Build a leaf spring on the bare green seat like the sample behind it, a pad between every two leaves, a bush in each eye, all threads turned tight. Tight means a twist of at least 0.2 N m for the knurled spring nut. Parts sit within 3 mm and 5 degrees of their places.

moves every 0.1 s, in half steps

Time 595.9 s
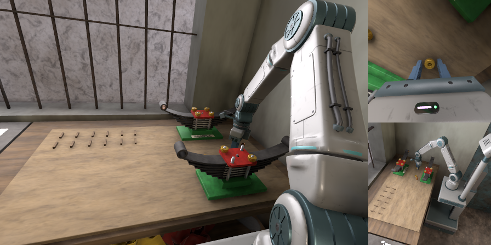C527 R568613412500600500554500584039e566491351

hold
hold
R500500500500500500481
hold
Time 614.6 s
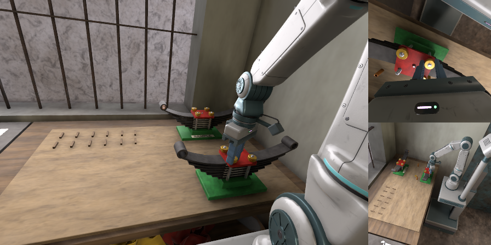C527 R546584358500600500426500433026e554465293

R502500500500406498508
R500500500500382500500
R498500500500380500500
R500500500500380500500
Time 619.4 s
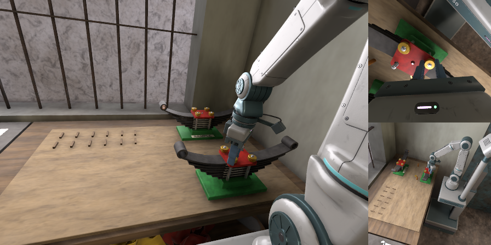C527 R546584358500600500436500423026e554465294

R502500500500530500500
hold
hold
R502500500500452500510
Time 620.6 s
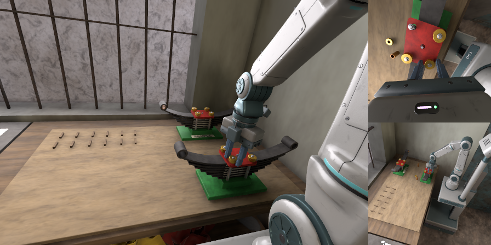C527 R547584358500600500567500426034e554465293

R500500500500382498500
R500500500500380498500
R500500500500380500500
R500500500498380500500
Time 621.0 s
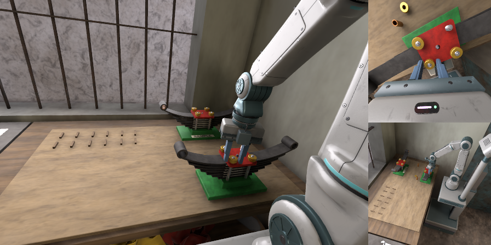C527 R546584358500600500600500500034e554465293

R500500500500382500500
R500500500500382500500
R502500498500382500500
R500500500500380500500
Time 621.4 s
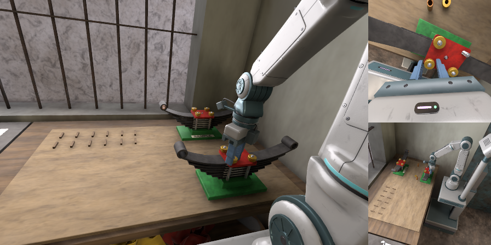C527 R547584358500600500567500574034e554465294

R500500500500380500500
R500500500500380498500
R500500500500382498500
R500500500500382500500
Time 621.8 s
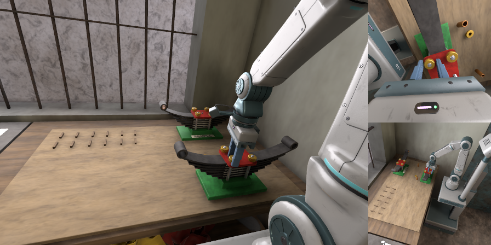C527 R546584358501600500489500599034e554465294

R500500500500390500500
R500500500500428500500
R500500500500470500487
R500500500500496500500
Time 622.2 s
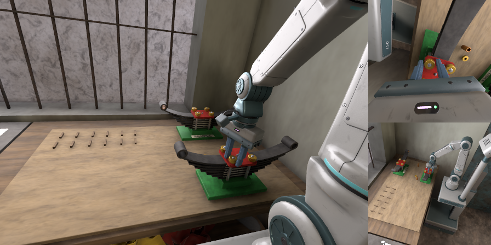C527 R546584358500600500440500580026e554465294

R500500500500510500500
R500500500500548500500
R500500500500590500494
R500500500500614500500
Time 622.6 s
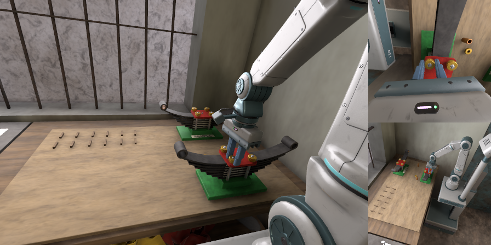C527 R546584358500600500468500595026e554465294

R500500500500618500500
R500500500500618500500
R500500500500618500500
R500500500500620500500
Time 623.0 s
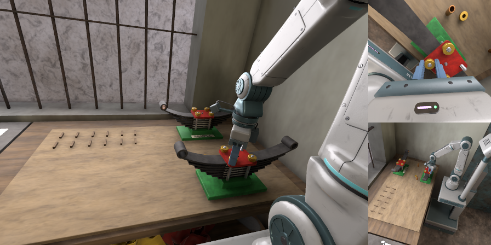C527 R546584358500600500548500587026e554465294

R500500500500620500500
R500500500502620500500
R500500500502618500500
R500500500500618500500
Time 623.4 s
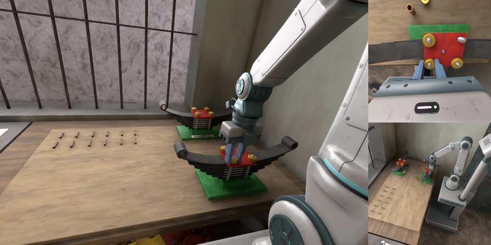C527 R546584358500600500598500522026e554465293

R500500500500618500500
R500500500500620500500
R500500500500620500500
R500500500500618500500
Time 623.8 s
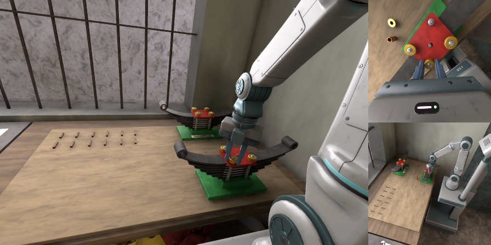C527 R546584358501600500582500442026e554465294

R500500500500618500500
R500500500500620500500
R500500500502620500500
R500500500502618500500
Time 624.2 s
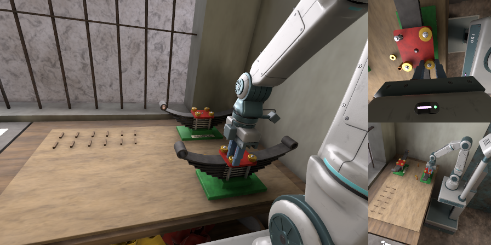C527 R546584358500600500512500401026e554465294

R500500500500618500500
R500500500500618500500
R500500500502612500500
R500500500500574500500
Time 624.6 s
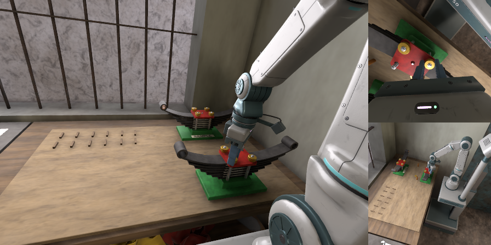C527 R546584358500600500436500423026e554465294

hold
hold
R500500500500500500500
hold
R500500500500492500510
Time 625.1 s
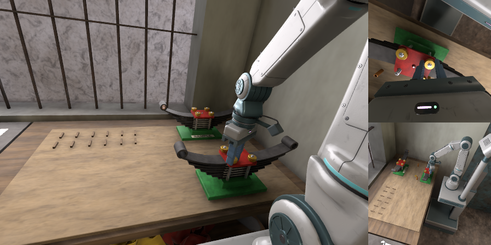C527 R546584358500600500426500432026e554465294

R500500500500454500508
R500500500500410500500
R502500500500386500500
R500500500500382500500
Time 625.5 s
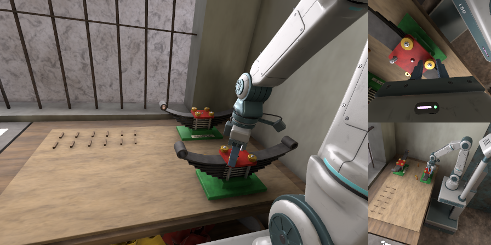C527 R547584358501600500469500405034e554465294

R500500500500382500500
R500500500500380500500
R500500500500380500500
R500500500500382500500
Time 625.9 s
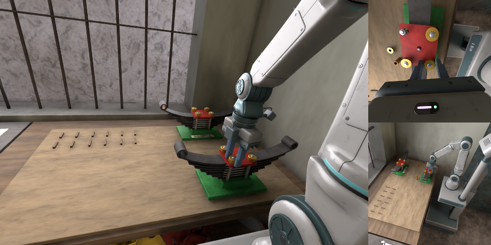C527 R546584358500600500550500414034e554465294

R500500500500382500500
R500500500500380500500
R500500500500380498500
R500500500500382498500
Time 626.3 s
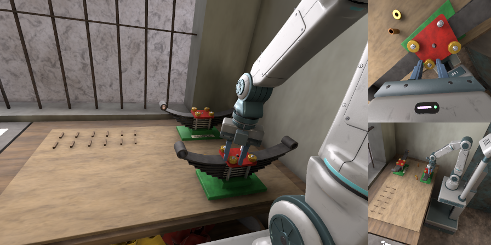C527 R546584358500600501598500480034e554465294

R500500500498382500500
R500500500498380500500
R502500502500380500500
R502498500500382500500
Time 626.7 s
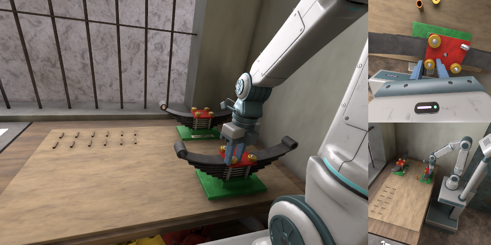C527 R546584358500600500581500559034e554465294

R500498500500382500500
R500500500500380500500
R500500500500380500500
R500500500500382500500
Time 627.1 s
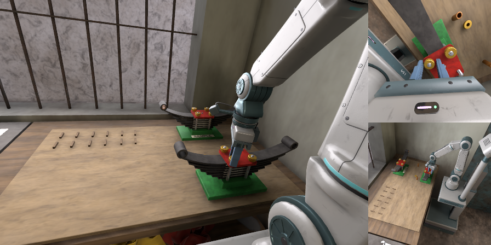C527 R547584358500600500510500599034e554465294

R500500500500382500500
R500500500500388500500
R500500500500428500500
R500500500500472500482
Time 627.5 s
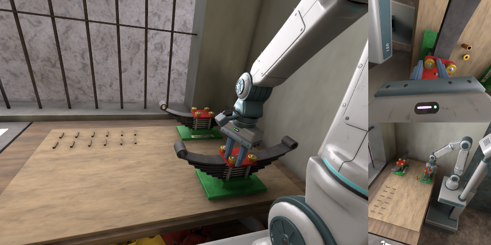C527 R547584358500600500442500582034e554465294

hold
hold
hold
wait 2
R500500500500546500500
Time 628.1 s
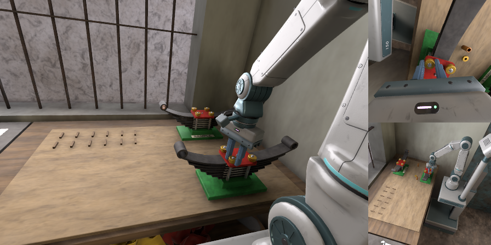C527 R547584358500600500441500581026e554465294

R500500500502590500500
R500500500500612500500
R500500500500612500500
R500500500500614500500
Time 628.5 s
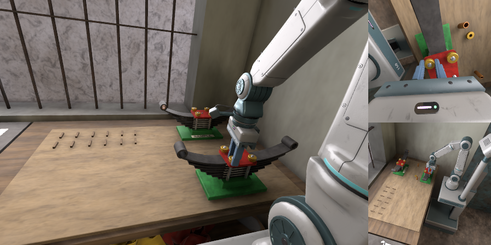C527 R547584358500600500506500600026e554465294

R500500500500614500500
R500500500500614500500
R500500502500614500500
R500500502500614500500
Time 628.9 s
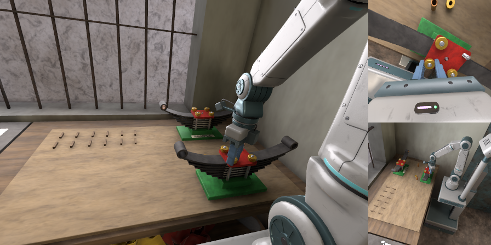C527 R547584358500600500576500565026e554465294

R500500502500614500500
R500500502500614500500
R500500502500614500500
R500500502500614500500
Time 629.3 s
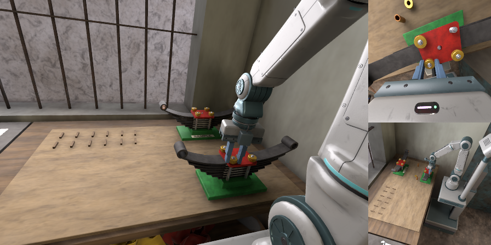C527 R546584358500600500600500491026e554465294

R500500502500614500500
R502500502500614500500
R502500502500614500500
R502500502500614500500
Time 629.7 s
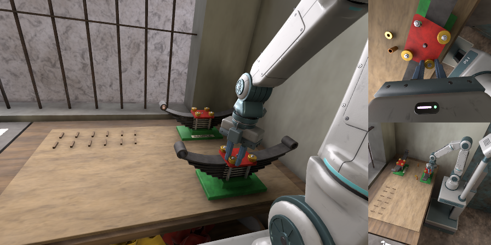C527 R546584358500600500563500422026e554465294

R502500502500610500500
R500500500500586500500
R498500500500560500500
R500500500500544500500
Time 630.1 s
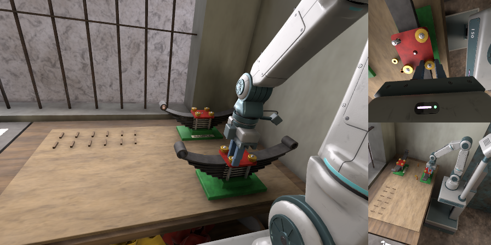C527 R547585358500600500508500400025e554465294

R500500500500488500500
hold
hold
hold
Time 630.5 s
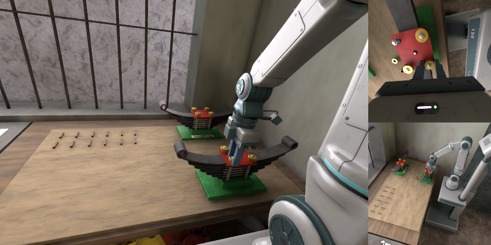C527 R547585358500600500512500401025e554465294

hold
R500500500500520500500
R500500500500546500500
R500500500500568500500
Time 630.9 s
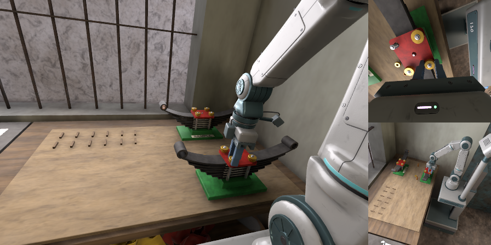C527 R547585358500600500493500400025e554465294

R500500500500576500500
R500500500500574500500
R500500500500564500500
R500500500500540500500
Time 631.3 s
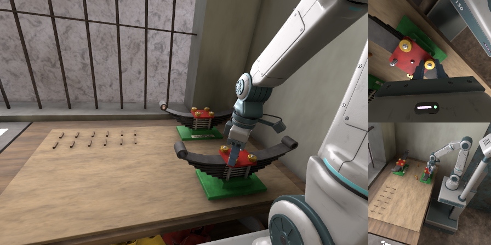C527 R546585358500600500450500414026e554465294

hold
hold
hold
R502500500500502500510
hold
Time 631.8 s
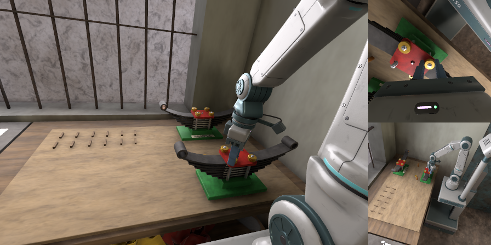C527 R547585358500600500447500415034e554465294

hold
hold
R500490500
R500470500
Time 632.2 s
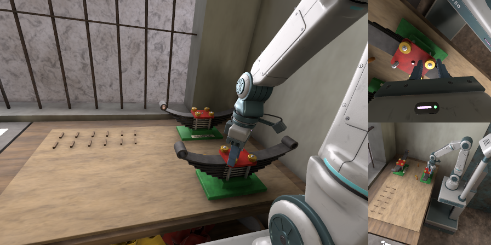C527 R547583358500600500446500416036e554465293

R498444502500498500500
R495418508500496500500
R490424523500488500500
R482454549500474500500
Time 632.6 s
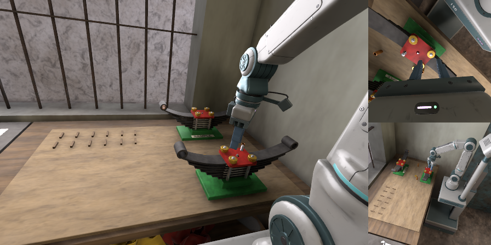C527 R546569361500600501451501413036e555465285

R474494568498464500500
R472520578498462500500
R472532576500462500503
R474534576502460500500
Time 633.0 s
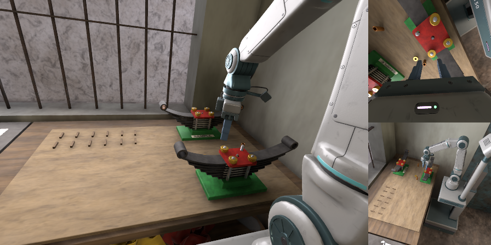C527 R540573376500600500477500403039e553466301

R472536576502460500500
R472538576500460500500
R472550570500464502500
R477570562500468502500
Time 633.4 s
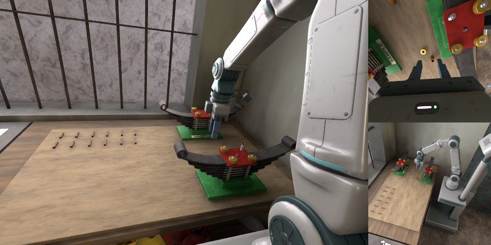C527 R535582391500600499504499400039e550471319

R484588547502476500500
R492598529502484500500
R495592512
R500578502
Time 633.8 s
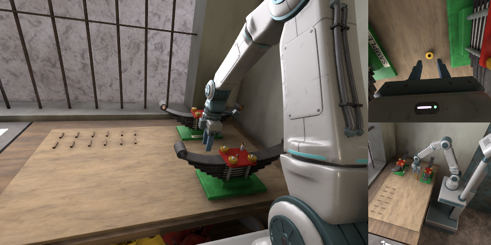C527 R533601397500600500513500401039e547479335

R500558500
R500540500
R500522500
hold
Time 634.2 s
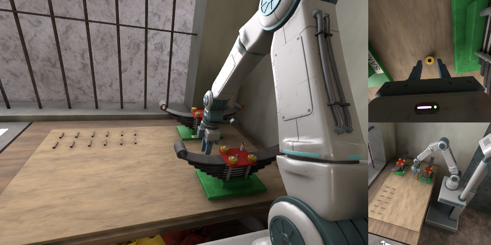C527 R533608397500600500513500401039e546482341

R500502498
hold
hold
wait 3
R502508502
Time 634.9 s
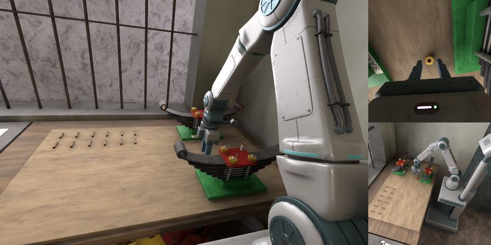C527 R533609396500600500513500401039e546482341

R502518502
R502524500
R500520500
hold
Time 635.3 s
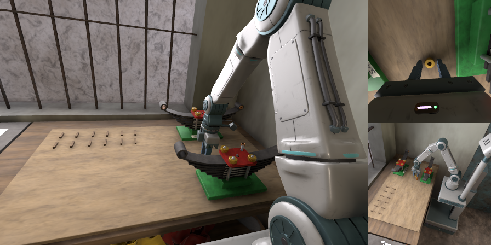C527 R533613397500600500513500401039e545484343

R500504500
R500500500
R500500500500502500481
hold
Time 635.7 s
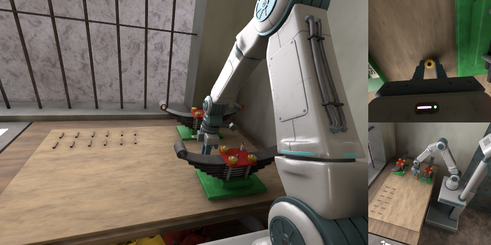C527 R533613397500600500512500401026e545484344

hold
hold
R500500500500500500492
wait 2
R500482500
R500462498500498500500
R504434494500496500500
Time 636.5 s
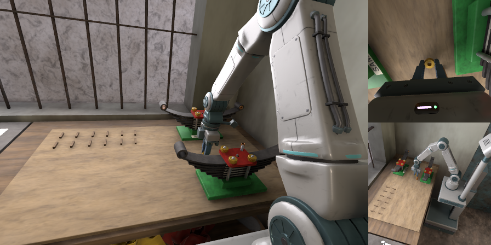C527 R533608397500600500513500401026e545483341

R511416491500492500500
R521404486500486500500
R532406476500478500500
R543416469500472500500
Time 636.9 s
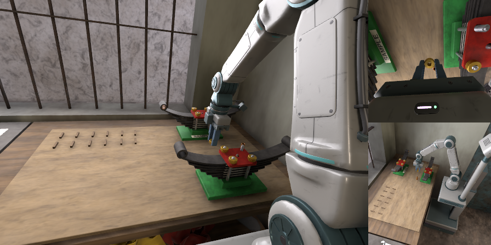C527 R538589393500600501525501403026e549474328

R549428464498466500500
R551438460498464500500
R551442460500464498500
R551446460500464498500
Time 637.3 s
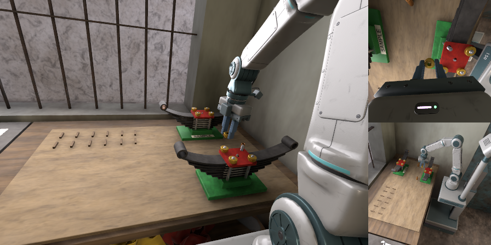C527 R548576385500600501548500412026e554469313

R551448462500464500500
R549464464498464500500
R545484467498468500500
R532514478500478500500
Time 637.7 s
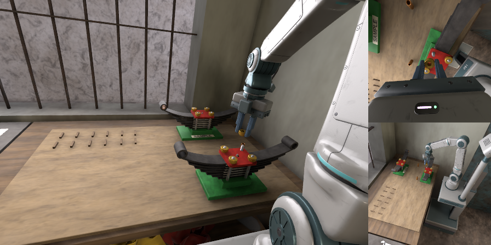C527 R558570377500600500567500426026e555466302

R519536487500488500500
R508538495500494498500
R502528498
R500514500500500500500
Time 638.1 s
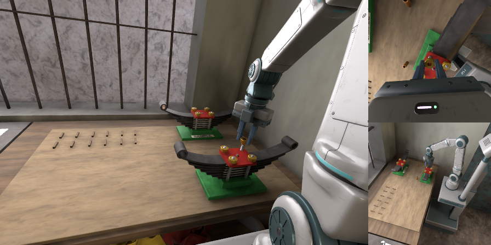C527 R559577376501600500570500429026e556467304

hold
hold
hold
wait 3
R500506498
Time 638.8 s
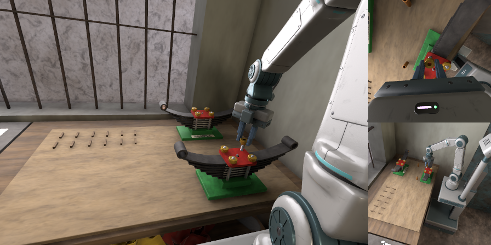C527 R559577376500600500570500429026e556467305

R500514498
R500518498
R500518500
R500518500
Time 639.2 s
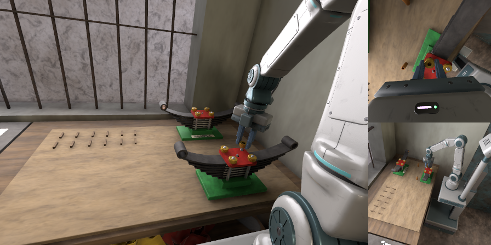C527 R559581376500600500570500429026e556467307

R500514500500508500500
R500508500500544500500
R500502502500584500500
R500500502500606500500
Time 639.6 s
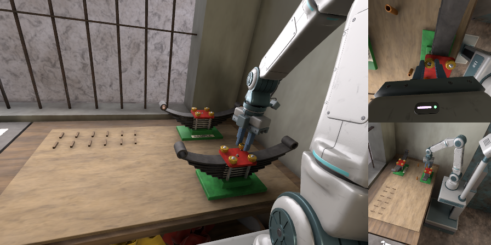C527 R559582376500600500538500407026e556467308

R500500502500612500500
R500500502500612500500
R500500502500612500500
R500500502500612500500
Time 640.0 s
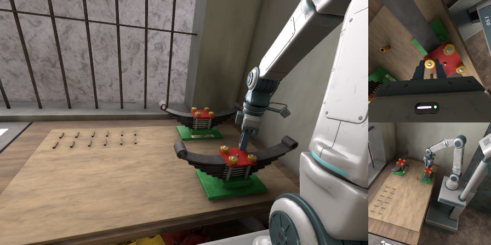C527 R560583376500600500461500408026e555467308

R500500502500614500500
R500500502500614500500
R500500502500606500500
R500500500500568500500
